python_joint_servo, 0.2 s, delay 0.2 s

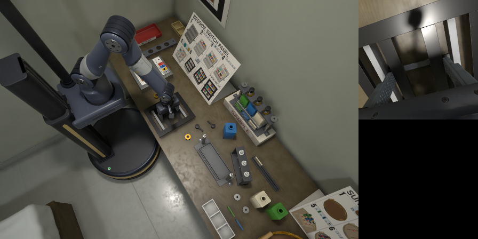R joints 44 45 105 0 30 44, 330 -263 41, 0 0 -100, -100 -2 0, 89. Torso joints 540. Base. Camera 132 -761 1122, 19 37 -91, 86 -51 -3
arm.servo_j([0.773, 0.791, 1.837, 0.007, 0.516, 0.771])
arm.gripper.move(0.089)
torso.move(0.540)
base.move(0.000, 0.000, 0.000)

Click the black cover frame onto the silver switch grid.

arm.servo_j([0.728, 0.699, 1.880, 0.007, 0.564, 0.816])
arm.gripper.move(0.079)
